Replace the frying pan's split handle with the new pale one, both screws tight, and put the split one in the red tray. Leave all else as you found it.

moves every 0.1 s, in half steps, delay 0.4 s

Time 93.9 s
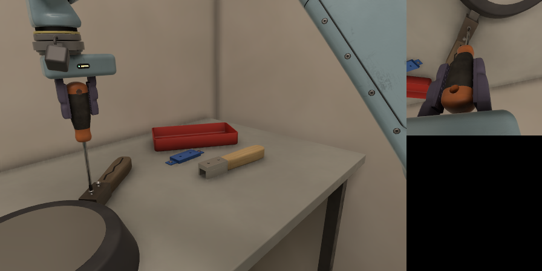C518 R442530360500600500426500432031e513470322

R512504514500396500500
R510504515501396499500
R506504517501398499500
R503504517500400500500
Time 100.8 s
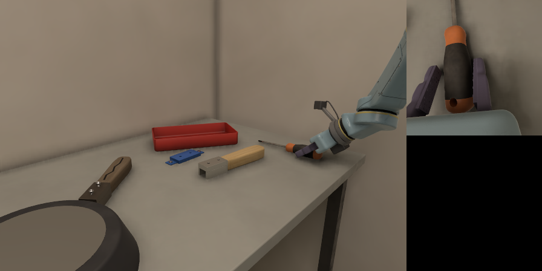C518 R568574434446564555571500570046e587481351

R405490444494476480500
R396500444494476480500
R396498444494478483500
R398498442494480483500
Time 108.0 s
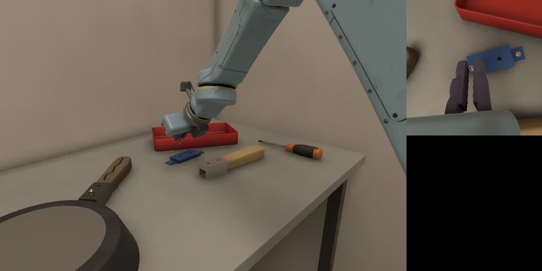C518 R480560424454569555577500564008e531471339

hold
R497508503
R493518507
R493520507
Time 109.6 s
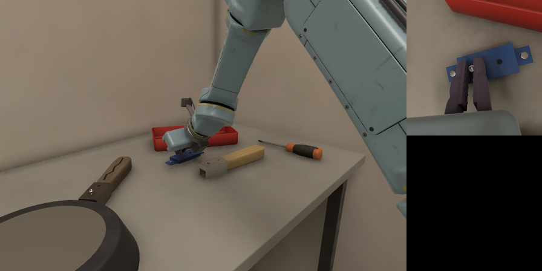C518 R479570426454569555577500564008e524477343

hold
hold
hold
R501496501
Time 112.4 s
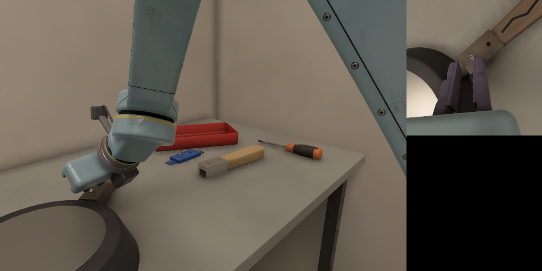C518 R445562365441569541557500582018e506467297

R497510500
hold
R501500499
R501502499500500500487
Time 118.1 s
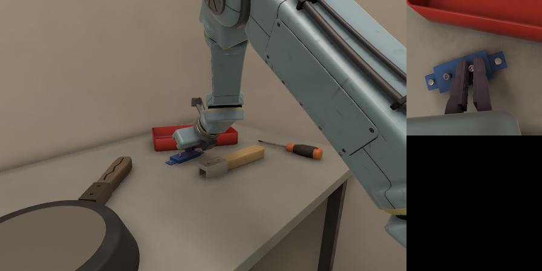C518 R485571432457570558580500560008e509483340

R501498501
R501490501500498500540
R501466499
R497446494500494494500
R484458479497480483500
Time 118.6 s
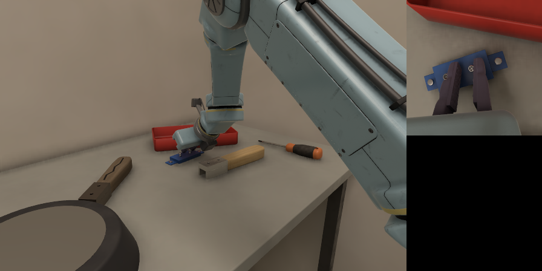C518 R485572432457570558580500560018e509483340

R469484466495464473500
R456494450493448463500
R450494442493438461500
R446494435490430461500e465510478
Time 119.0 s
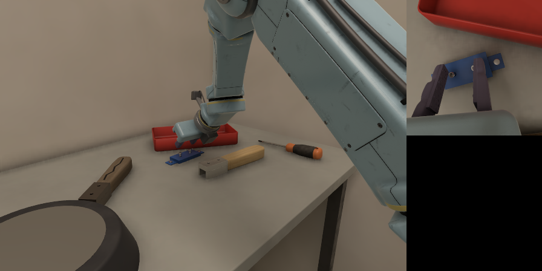C518 R485565432457570557579499562043e512479338

R446496435489426465500
R446494435488422469500
R446492435485420475500
R444492434484418482500
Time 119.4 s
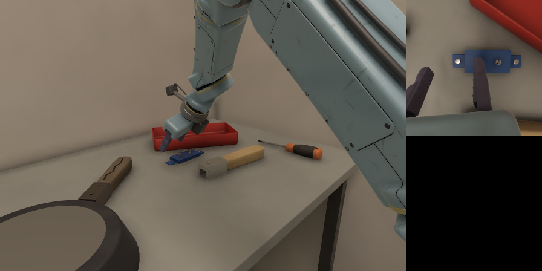C518 R476562422458583538549486586058e508478333

R447492434483420489500
R446490432481418493500
R444488434479418499500
R444490437475420504500
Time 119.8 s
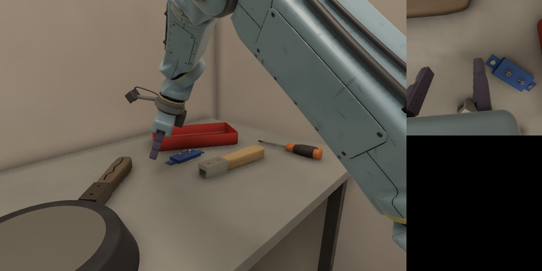C518 R464560408466594508491489599058e504481331

R446488435473420508500
R446488435472424515500
R450488439472430518500
R459494448475442518500
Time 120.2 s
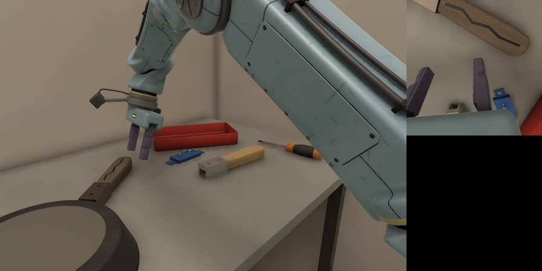C518 R453558394477595477436503577058e501486336

R468504456478456515500
R480526460485474510500
R490546464493490504500
R498536473499498501500
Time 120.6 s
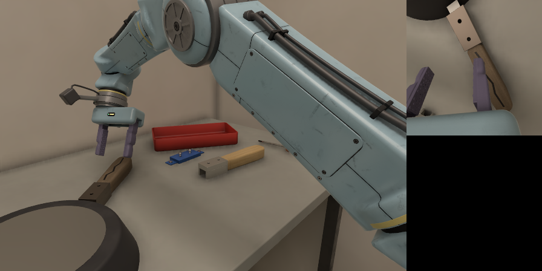C518 R441555380490586449405506529058e498497344

R500514492
hold
hold
R502514483500500500492
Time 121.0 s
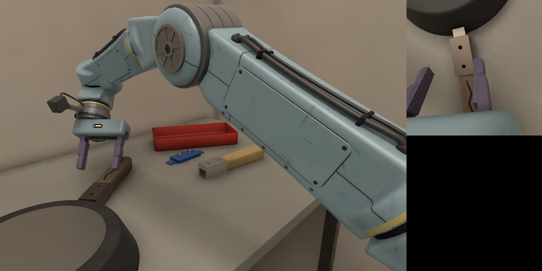C518 R436560371496579438400500507058e494502345

R505528472500500500488
R504532476
R504530490
R503532497
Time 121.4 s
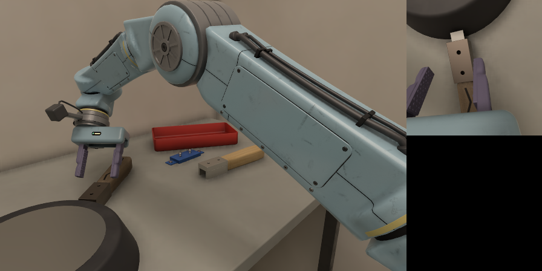C518 R436562370496579439400500507058e494502344

R501532499500500500494
R503520500
R504506498
hold
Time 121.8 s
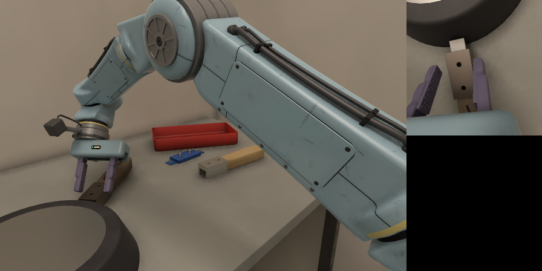C518 R437569365496579439400500507046e492500341

hold
R500500500500500500460
hold
hold
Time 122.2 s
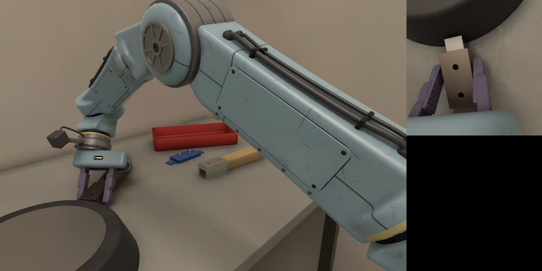C518 R438573365496579439400500507040e492501341

hold
hold
R500494500
R500488500
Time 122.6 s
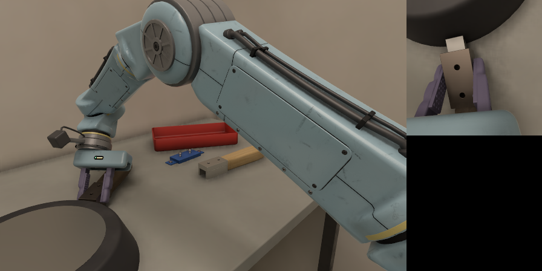C518 R438573365496579439400500507034e492501341

R501480501
R501476501
R500476500
R500478500
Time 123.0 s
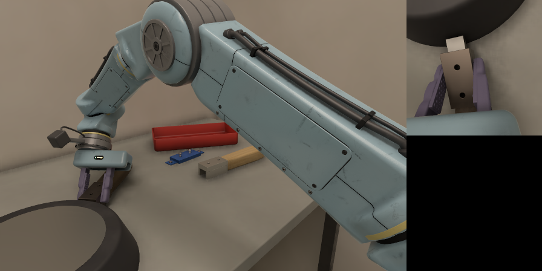C518 R438573365496579439400500507033e492501341

R500486500
hold
hold
hold
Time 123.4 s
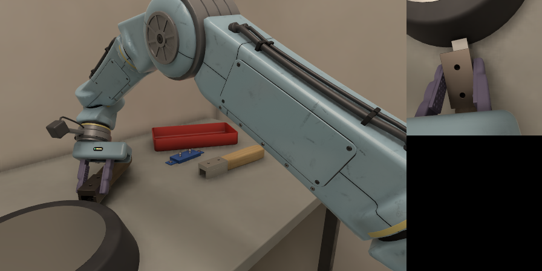C518 R438568365496579439400500507033e493499341

R500466503501500499500
R503436506501504496500
R513444515505518483500
R522476529506532470500
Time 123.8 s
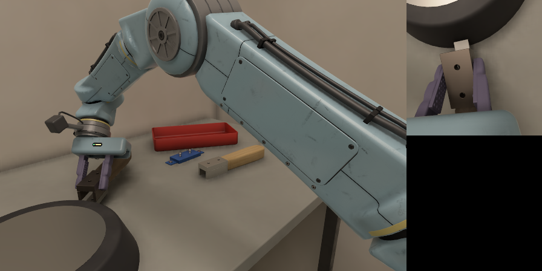C518 R438566365496579439400500507033e493498341

R532492541511544459500
R540496551514556450500
R543498557517564447500
R546500562521570446500
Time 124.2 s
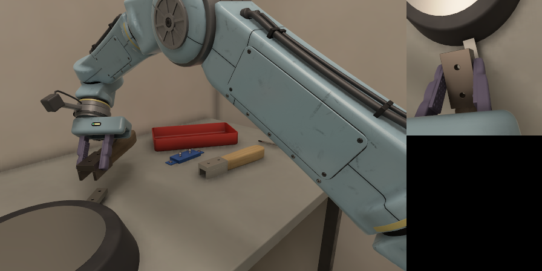C518 R440557368497580441402509516033e496495340

R549496562524574446500
R549496562525576447500
R550498564528576450500
R549498562530576454500
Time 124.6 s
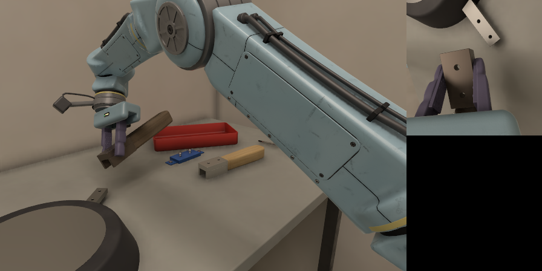C518 R448556379504586449427537557033e496496342

R549496562534578455500
R549496562534578458500
R549496562537580461500
R550496564539580465500
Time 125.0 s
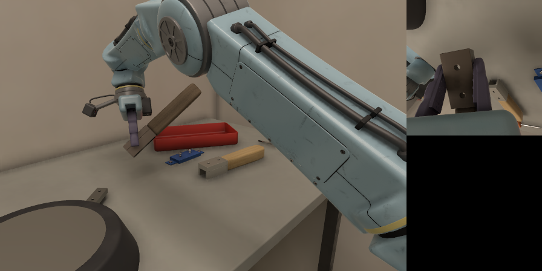C518 R459555392513591462487540591033e497498344

R547496561540578469500
R546496562543578472500
R547496564546578475500
R549494562549578477500
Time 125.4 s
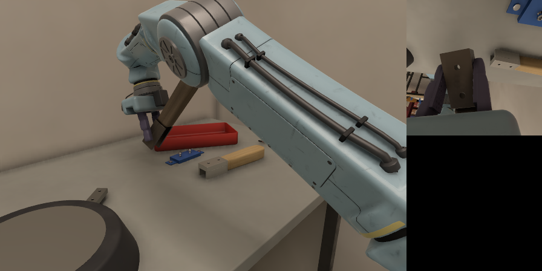C518 R470554406523594475550511586033e496501346

R549494562552578480500
R547494561552576483500
R546496562553574487500
R546496562555572491500
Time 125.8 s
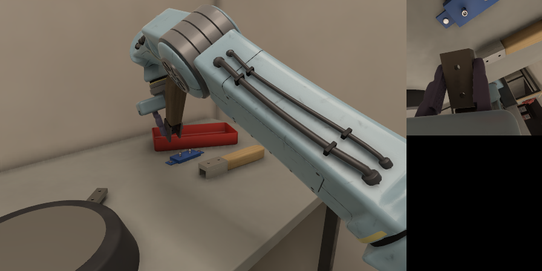C518 R480554419532594490588475541033e496505349

R547494561558572494500
R549494562559572498500
R546494562561568502500
R544494561562566504500
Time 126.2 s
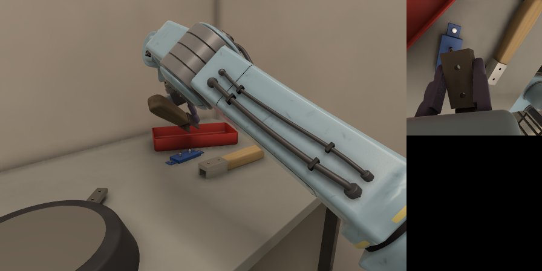C518 R491552433542591505589461475033e496510352

R541494555560558507500
R537496551553550508500
R529500539544540509500
R522510532534530507500
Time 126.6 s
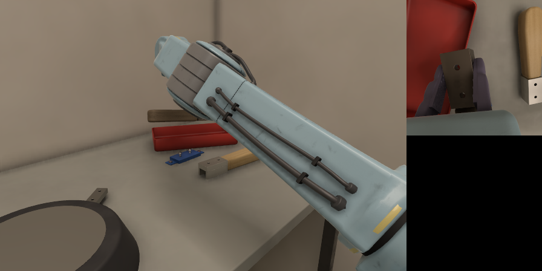C518 R501551446550584521559485421033e497515357

R512530517520518505500
R506550508
R500538500503500500500
hold
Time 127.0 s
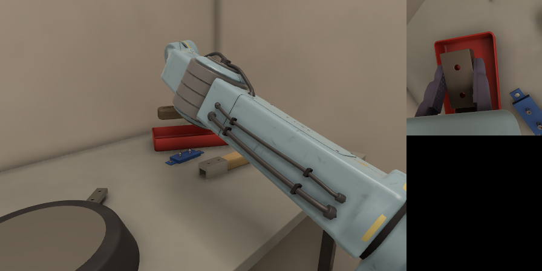C518 R509551456554577532527520406033e498520360

hold
hold
R497526500
R494550500499498501500
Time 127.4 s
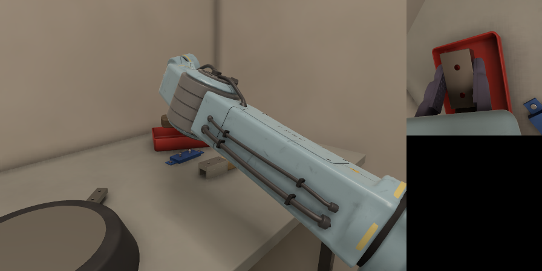C518 R510558458555576534522526406033e496525360

R494558500
R499544499
R499534499
R499524499
